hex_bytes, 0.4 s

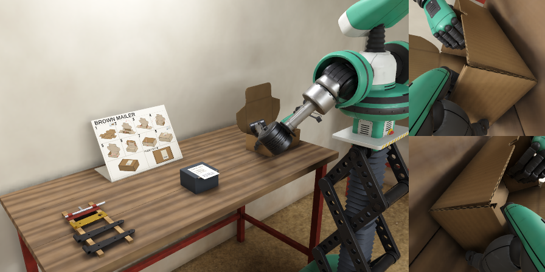R 419 691 1842, -26 89 38, -72 9 -69, 5, tips 15 36 124, 20 56 122, 4 56 124, -12 56 121, -27 57 109. L 254 677 1681, -28 86 43, -68 14 -72, 20, tips 15 -30 123, 20 -65 123, 4 -64 123, -12 -68 121, -28 -70 109. Base. Camera 1559, -1 34 94, 100 3 0

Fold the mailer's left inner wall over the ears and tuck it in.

800800800800800800FFF8008008008008008008008008008008008008008008007FE8377FC800800800FEE8067EC7F080080080080480C8028008128007FE81C801800800800
